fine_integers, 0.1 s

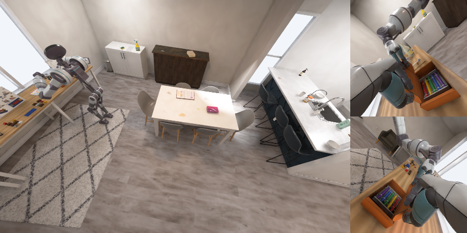R 726 -257 153, 18 20 -96, -4 98 20, 20, tips 19 27 153, 30 64 154, 6 70 156. L 736 -101 155, 19 -21 -96, 2 98 -21, 9, tips 21 -35 153, 30 -63 153, 6 -66 153. Base. Camera -1712 1361 1660, 4 -61 -79, -98 -17 8
72634,-25712,15316,-384,29374,2990,1951,1866,2703,15339,2987,6381,15419,634,7007,15567,73640,-10058,15508,65,29344,-3104,905,2062,-3537,15251,2951,-6316,15286,603,-6647,15334,0,0,0

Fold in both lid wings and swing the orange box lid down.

72665,-25706,15146,-301,29376,2997,0,2270,4526,15038,2888,5576,15118,634,6441,15258,73646,-10007,15475,52,29351,-3104,0,2267,-4673,14952,2951,-5807,15100,602,-6337,15230,5,1,2
